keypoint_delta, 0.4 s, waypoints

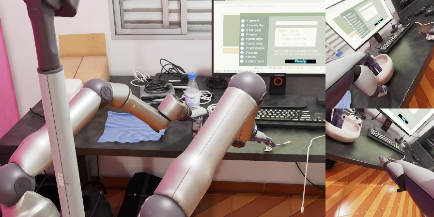R 265 892 1404, -2 100 -5, 59 5 80, 34, tips 61 114 82, 33 159 106, 6 170 111, -22 160 106. L 111 876 1592, 16 96 22, -55 27 -79, 38, tips 17 -24 137, 25 -79 138, 5 -79 138, -14 -80 134. Camera 1675, -2 43 90, 100 5 0

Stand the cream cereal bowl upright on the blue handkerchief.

R500500500497500496503500503t500500500i500500500m500500500r500500500 L500505502501500500501500500t500500500i500501500r500500500
